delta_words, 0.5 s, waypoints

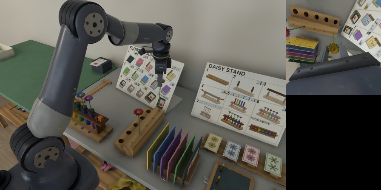R 68 467 728, 0 100 2, 5 -2 100, 34. Base. Camera 727, -1 60 80, 100 2 0

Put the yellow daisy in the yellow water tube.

R left 57 up 33 away 29 ccw 1 close 1 B500500500
